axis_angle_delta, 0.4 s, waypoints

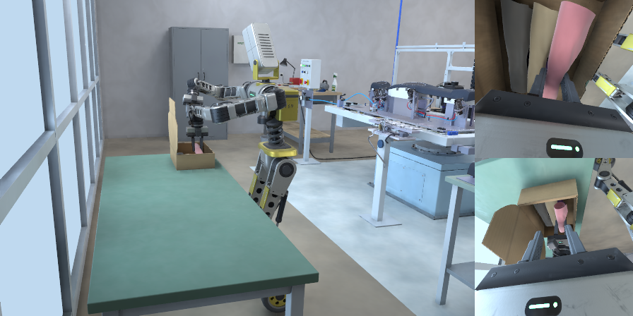R 412 -185 225, 10 54 -84, -99 -4 -14, 44. L 409 -4 74, 0 0 -100, -100 -4 0, 29. Base. Camera 686 2169 580, -22 -94 -25, -98 22 2

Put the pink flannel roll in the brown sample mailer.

right position: 0.0 0.0 0.0
left position: -0.1 -0.1 -3.0; rotation: 0.54 -0.31 -0.78 0.3; gripper: 2.3
base: 0.0 0.0 0.0
